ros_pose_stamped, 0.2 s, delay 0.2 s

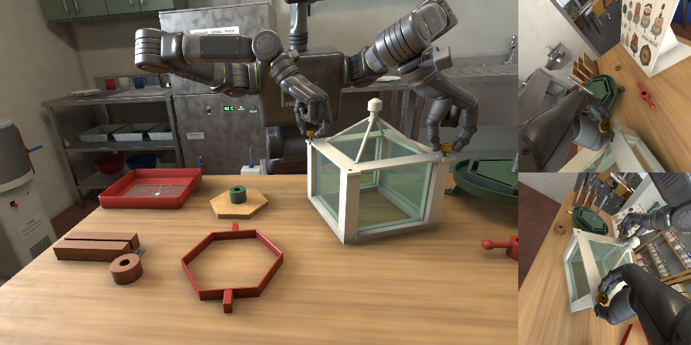R 439 -36 192, 0 1 -100, 58 81 0, 24, tips 15 26 125, 24 65 125, 6 65 125, -10 40 66, -22 39 60. L 613 193 191, -1 0 -100, -4 -100 0, 22, tips 15 -28 125, 24 -64 125, 6 -65 125, -10 -40 66, -22 -39 59. Base. Camera 1163 -196 399, -92 3 -39, 6 100 -7
right_pose: {position: {x: 0.4393, y: -0.0363, z: 0.1920}, orientation: {x: -0.306, y: -0.952, z: -0.002, w: 0.002}}
right_gripper: {position: 0.0243}
right_thumb: {thumb_x: 0.0150, thumb_y: 0.0256, thumb_z: 0.1246}
right_index: {index_x: 0.0242, index_y: 0.0647, index_z: 0.1252}
right_middle: {middle_x: 0.0058, middle_y: 0.0652, middle_z: 0.1250}
right_ring: {ring_x: -0.0099, ring_y: 0.0399, ring_z: 0.0657}
right_little: {little_x: -0.0217, little_y: 0.0387, little_z: 0.0598}
left_pose: {position: {x: 0.6132, y: 0.1930, z: 0.1913}, orientation: {x: 1.000, y: -0.018, z: -0.003, w: 0.001}}
left_gripper: {position: 0.0215}
left_thumb: {thumb_x: 0.0150, thumb_y: -0.0278, thumb_z: 0.1248}
left_index: {index_x: 0.0241, index_y: -0.0641, index_z: 0.1254}
left_middle: {middle_x: 0.0060, middle_y: -0.0646, middle_z: 0.1254}
left_ring: {ring_x: -0.0097, ring_y: -0.0398, ring_z: 0.0659}
left_little: {little_x: -0.0216, little_y: -0.0395, little_z: 0.0592}
base: {forward: 0.0000, left: 0.0000, turn_left: 0.000}

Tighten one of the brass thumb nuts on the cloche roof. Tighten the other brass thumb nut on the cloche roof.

right_pose: {position: {x: 0.4387, y: -0.0360, z: 0.1913}, orientation: {x: -0.533, y: -0.846, z: 0.000, w: 0.001}}
right_gripper: {position: 0.0063}
right_thumb: {thumb_x: 0.0160, thumb_y: 0.0364, thumb_z: 0.1219}
right_index: {index_x: 0.0232, index_y: 0.0605, index_z: 0.1243}
right_middle: {middle_x: 0.0059, middle_y: 0.0609, middle_z: 0.1237}
right_ring: {ring_x: -0.0099, ring_y: 0.0404, ring_z: 0.0637}
right_little: {little_x: -0.0207, little_y: 0.0392, little_z: 0.0578}
left_pose: {position: {x: 0.6132, y: 0.1941, z: 0.1913}, orientation: {x: 0.945, y: -0.327, z: -0.002, w: 0.003}}
left_gripper: {position: 0.0053}
left_thumb: {thumb_x: 0.0162, thumb_y: -0.0375, thumb_z: 0.1219}
left_index: {index_x: 0.0231, index_y: -0.0594, index_z: 0.1243}
left_middle: {middle_x: 0.0059, middle_y: -0.0613, middle_z: 0.1236}
left_ring: {ring_x: -0.0097, ring_y: -0.0403, ring_z: 0.0634}
left_little: {little_x: -0.0206, little_y: -0.0395, little_z: 0.0572}
base: {forward: -0.0001, left: 0.0000, turn_left: 0.000}
